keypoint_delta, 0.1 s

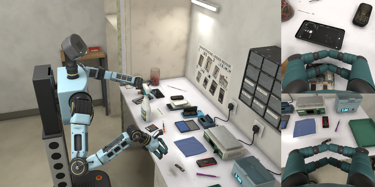R 136 936 1009, 74 66 13, 18 0 -98, 0, tips 19 -6 109, 19 7 109, -19 7 109, -19 -6 108. L 100 1068 1806, 52 77 38, 59 0 -81, 0, tips 19 6 109, 19 -7 109, -19 -6 109, -19 7 109. Base. Camera 1087, 0 50 87, 100 0 0

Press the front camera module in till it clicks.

R500500500t500501499i500498499m500499499r500501499 L500503500t500499499i500502498m500502498r500498499
